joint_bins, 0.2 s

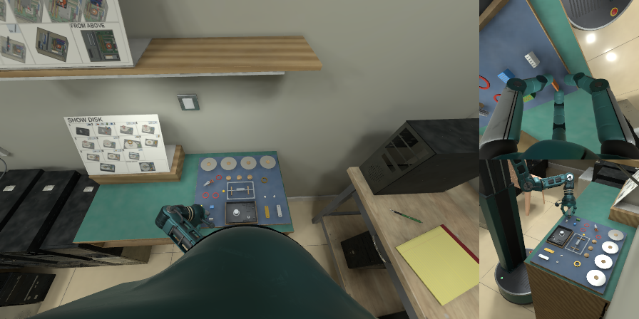R joints -57 6 87 -41 -103 -77, 317 229 896, 5 1 -100, -63 78 -3, 23, tips 0 -21 153, 16 9 152, -18 10 153. Torso joints 845. Base. Head 7 54. Camera 103 9 1730, 58 7 -81, 12 -99 0

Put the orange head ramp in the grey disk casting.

128 128 131 128 126 126 33 128 128 128 128 128 128 127 128 128 128 128 128 128 128 128
